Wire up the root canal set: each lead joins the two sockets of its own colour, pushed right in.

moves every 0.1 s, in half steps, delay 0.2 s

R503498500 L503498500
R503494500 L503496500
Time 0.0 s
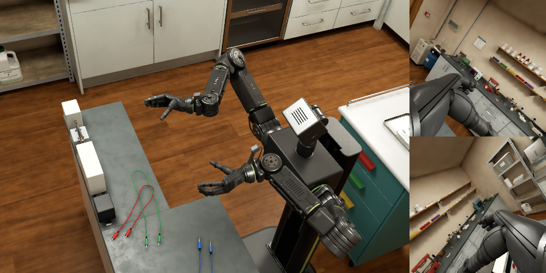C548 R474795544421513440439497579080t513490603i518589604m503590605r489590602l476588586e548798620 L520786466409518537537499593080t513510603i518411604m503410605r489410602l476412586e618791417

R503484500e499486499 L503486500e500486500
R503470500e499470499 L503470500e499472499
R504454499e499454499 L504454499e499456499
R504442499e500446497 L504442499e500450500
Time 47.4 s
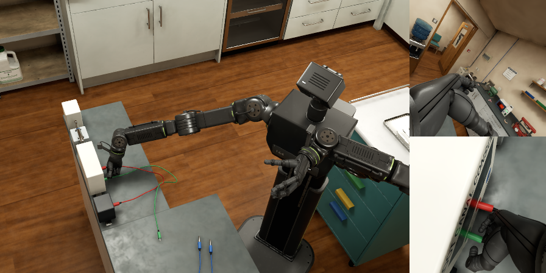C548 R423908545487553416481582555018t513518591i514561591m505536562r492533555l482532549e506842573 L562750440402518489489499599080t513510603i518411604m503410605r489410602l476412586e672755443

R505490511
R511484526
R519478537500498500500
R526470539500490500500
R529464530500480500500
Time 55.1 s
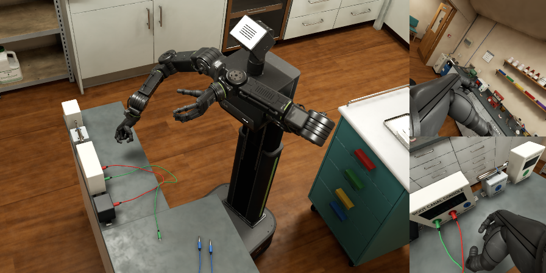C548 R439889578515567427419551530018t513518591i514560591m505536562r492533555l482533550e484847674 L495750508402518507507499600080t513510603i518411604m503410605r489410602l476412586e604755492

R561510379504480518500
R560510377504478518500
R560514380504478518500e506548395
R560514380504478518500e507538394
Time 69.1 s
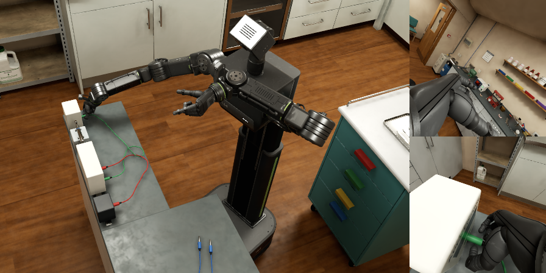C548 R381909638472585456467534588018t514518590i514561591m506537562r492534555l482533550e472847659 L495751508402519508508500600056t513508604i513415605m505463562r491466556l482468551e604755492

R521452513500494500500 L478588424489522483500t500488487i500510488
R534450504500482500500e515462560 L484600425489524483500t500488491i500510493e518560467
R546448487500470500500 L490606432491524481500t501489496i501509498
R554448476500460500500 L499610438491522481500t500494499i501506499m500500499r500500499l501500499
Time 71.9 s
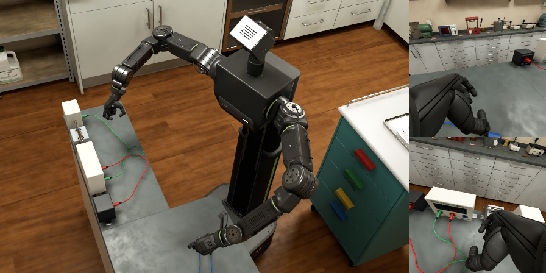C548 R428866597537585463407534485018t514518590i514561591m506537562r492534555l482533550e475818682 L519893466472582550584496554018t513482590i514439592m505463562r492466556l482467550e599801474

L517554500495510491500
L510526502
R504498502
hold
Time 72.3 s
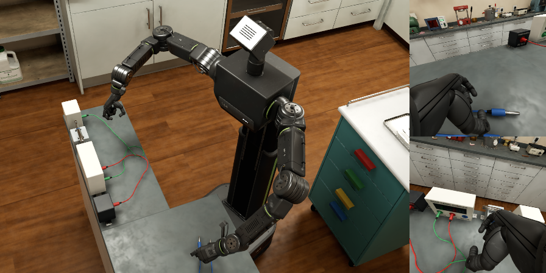C548 R428866597537585463407534485018t514518590i514561591m506537562r492534555l482533550e475818682 L523907465483586549588491546018t513482590i514439592m505463562r492466556l482467550e593809475

hold
hold
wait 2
R500498500 L503498500
hold
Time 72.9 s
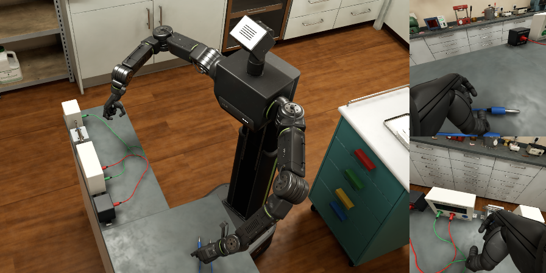C548 R428866597537585463407534485018t514518590i514561591m506537562r492534555l482533550e475818682 L524907465483586548588491546018t513482590i514439592m505463562r492466556l482467550e593810475

hold
hold
L499516520t500498500i500503500
L496534537t501495500i501505500
L496546545499502499500i501505500
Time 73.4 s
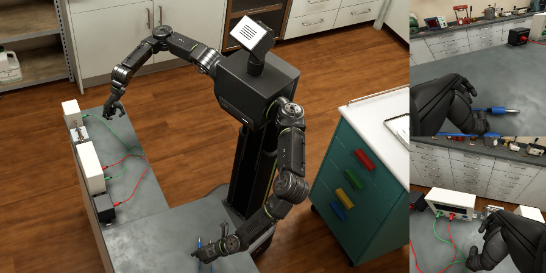C548 R428866597537585463407534485018t514518590i514561591m506537562r492534555l482533550e475818682 L524907465483586548588491546018t513482590i514439592m505463562r492466556l482467550e593810475

L496544540i501505500
L499538525t500498500i500505500
L501530516i500505500
L503518506t500498500i500505500
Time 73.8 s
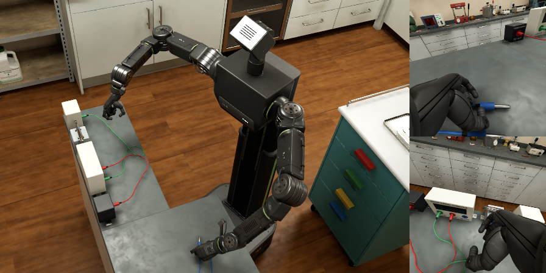C548 R428866597537585463407534485018t514518590i514561591m506537562r492534555l482533550e475818682 L523914472484586548588491546011t514477590i515445592m505463562r492466556l482467550e593816475

Lt500497500i500505500
Lt501496499i501504498
R503500500 Lt502486493i503514492m500500498r500500498l500500498
Lt503477486i505521485m500500497
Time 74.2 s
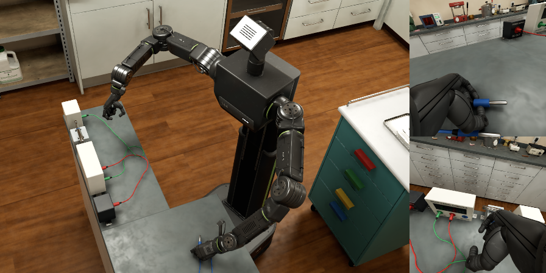C548 R428866597537585463407534485018t514518590i514561591m506537562r492534555l482533550e475818681 L522917473484586548588491546006t514476591i515450592m505463562r492466556l482467550e593819476

Lt503475484i505522483r500500497l501500498
Li505521484m500500497l501499498
L501498504503498500500r500500498
L493482513506490497500t504476484i505521484m500500497r500500498l500500498
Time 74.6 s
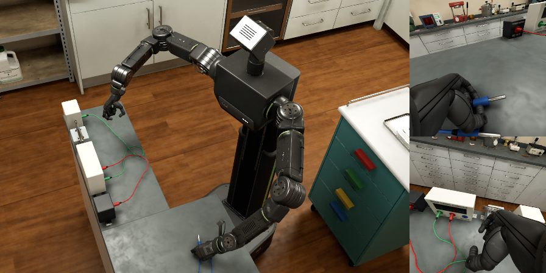C548 R428867597537585463407534485018t514518590i514561591m506537562r492534555l482533550e475818681 L522917473484587547589491546002t514473590i516453590m505463560r492466553l482467548e593819476

L481464526510482496500t504475484i505522484r500500498l500500498
L462446544514472495500t504477485i505521485m500500497r500500498
L445438561516466493500t504476484i505522484r500500498l500500498
L433442575519462493500t505475483i506523483m500500498r500500498e494492500
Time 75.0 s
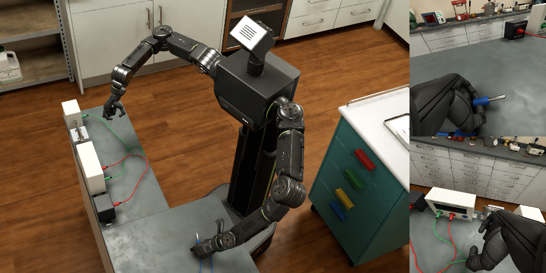C548 R428867597537585463407534485018t514518590i514561591m506537562r492534555l482533550e475818682 L521915475483585549586489550002t514472590i516453591m505463556r492466551l482467546e593817475

L426448584520462492500m500499498r500499498l500499498e496524504
L421458588520462492500e487548510
L420464590519462491500e471550513
L421470588519460491500e450544517
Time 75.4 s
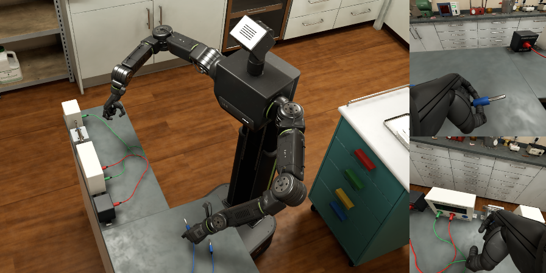C548 R428866597537585463407534485018t514518590i514561591m506537562r492534555l482533550e475818682 L509905487475581553572480566002t514472591i515453591m505463554r492466549l482466544e593815475

L423474587520460492500t504475482r500499499l500499499e437538521
L430476577519460493500
L440478568516464493500
L456482553513470493500
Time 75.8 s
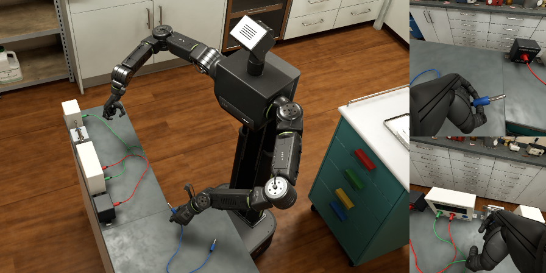C548 R428866597537585463407534485018t514518590i514561591m506537562r492534555l482533550e475818681 L496900501468577555556468577002t514472591i515453591m505462553r492465548l482466543e586823478

L471486536510478496500
L487492521507486499500
Lt504479486i505520485m500500499r499499499
Lt503483490i503516490m500499498l500500499
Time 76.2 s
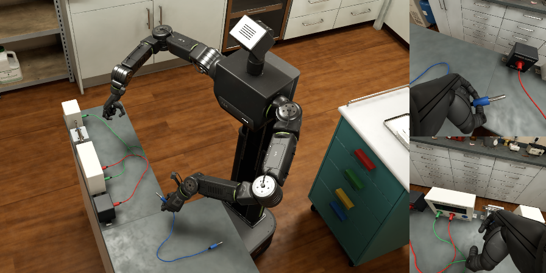C548 R428867597537585463407534485018t514518590i514561591m506537562r492534555l482533550e475818681 L485896512460573555537459583002t514472591i515453591m505462553r492465547l482465542e576827482

Lt502488493i502512493
hold
Lm500500501l500500501
hold
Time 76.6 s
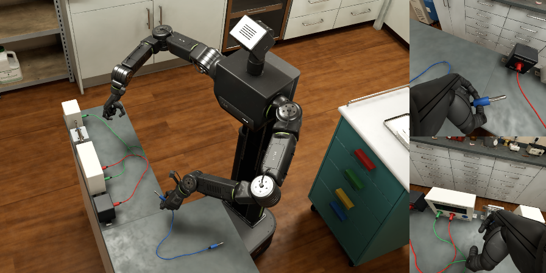C548 R428867597537585463407534485018t514518590i514561591m506537562r492534555l482533550e475818681 L484896514457572555534457584003t514473591i516453591m505462551r491464546l481465542e576828482

L503500497
hold
hold
hold
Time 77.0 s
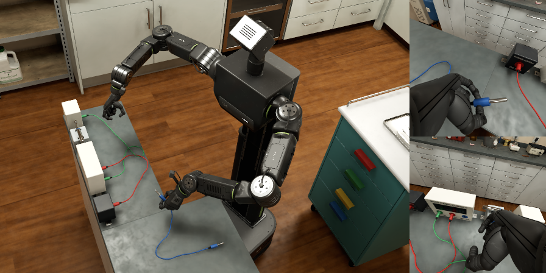C548 R428867597537585463407534485018t514518590i514561591m506537562r492534555l482533550e475818682 L484896514457572555534457584003t513473590i518453591m505462552r491464546l481465542e576828482

hold
B500495500
B499487500
Lt503487494 B498477500
L498498507499500499500 B497469499
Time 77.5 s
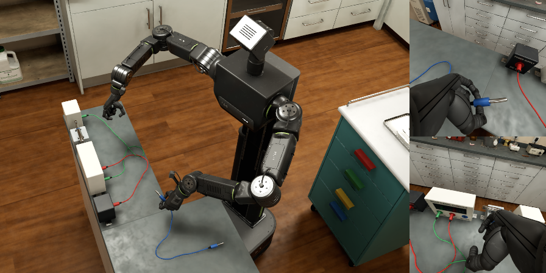C548 R428867597537585463407534485018t514518590i514561591m506537562r492534555l482533550e475818682 L484896514457572555534457584003t513473590i518453591m505462552r491464546l481465542e575828482

B497460499
B497453499
B496448500
B496444500
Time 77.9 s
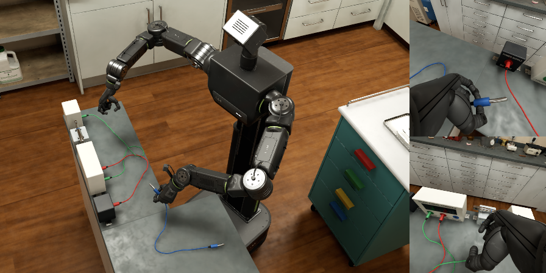C548 R420866607537585463407533485018t514518590i514561591m506537562r492534555l482533550e467818692 L476896524458572555534457584004t514474590i518453591m505462552r491464546l481465542e567828492

B495440499
B495438499
B495439499
B496441499
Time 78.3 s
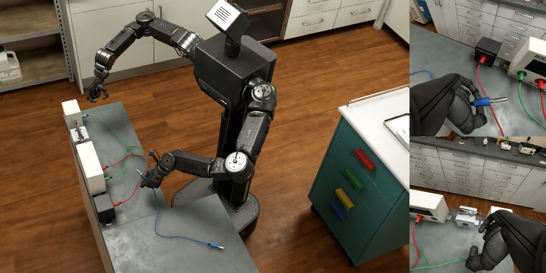C548 R407866623537585463407534485018t514518590i514561591m506537562r492534555l482533550e452818710 L462896540458572555534457584004t514474590i518453591m505462552r491464546l481465542e552828510

B496443499
B496447500
Lt504486494 B496453500
B497461499
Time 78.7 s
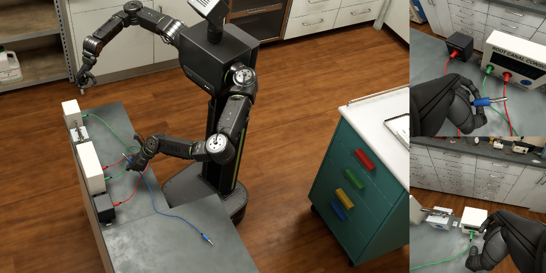C548 R388867646537585463407534486018t514518590i514561591m506537562r492534555l482533550e436818730 L444896563458573555534457584004t514474590i518453591m505462552r491464546l481465542e535828530

R507496499500500500500 B498469499
R506496497 B498477500
B499486500
hold
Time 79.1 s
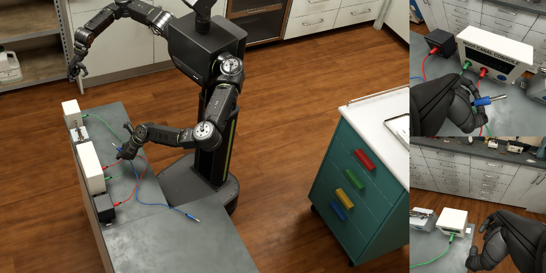C548 R378867659537585463407534486018t514518590i514561591m506537562r492534555l482533550e425818744 L433896575458573555534457584004t516474591i518453592m505462552r491464546l481465542e524828543

hold
hold
hold
hold
